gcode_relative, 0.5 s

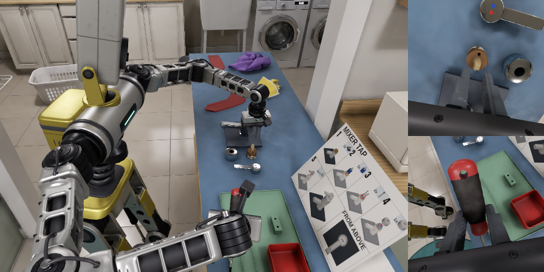R 448 -211 273, 0 71 -71, 100 0 1, 29. L 480 338 102, 0 0 -100, -96 -28 0, 19. Base. Camera 456 -670 882, -14 77 -62, 98 18 0

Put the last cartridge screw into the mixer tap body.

T1 G91 G1 X0.0 Y0.0 Z0.0 A0.0 B0.0 C0.0 S19.2
T2 G91 G1 X-3.3 Y11.2 Z-47.5
